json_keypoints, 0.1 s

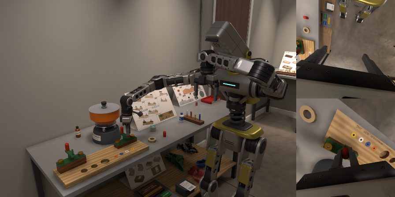R 504 -427 120, 0 0 -100, 71 70 0, 20. L 274 -36 392, 0 0 -100, 0 100 0, 110. Base. Camera 1275 656 773, -62 -72 -31, -75 66 -3
{"right": {"points": [503.9, -427.5, 240.4, 490.0, -441.4, 120.3, 518.8, -413.2, 120.5]}, "left": {"points": [274.0, -35.5, 511.9, 274.1, 29.0, 391.6, 274.3, -101.0, 392.1]}, "base": [0.0, 0.0, 0.000]}

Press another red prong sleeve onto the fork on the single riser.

{"right": {"points": [504.7, -427.8, 229.4, 497.4, -434.4, 109.4, 511.7, -420.3, 109.4]}, "left": {"points": [276.4, -37.0, 511.3, 276.2, 27.6, 391.1, 276.4, -102.4, 391.4]}, "base": [0.1, 0.0, 0.000]}
